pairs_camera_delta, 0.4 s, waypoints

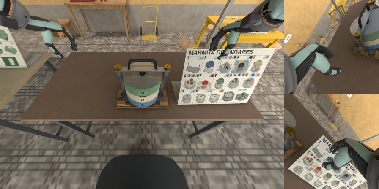R 272 -155 344, -1 57 82, -2 -82 57, 44, tips 13 11 104, 18 68 105, 3 68 105. L -273 -159 346, 0 58 82, -43 74 -52, 44, tips 13 -11 104, 17 -67 105, 3 -67 105. Base. Head 0 43. Camera 505, 0 -57 -82

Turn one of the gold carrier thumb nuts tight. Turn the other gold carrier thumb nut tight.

done
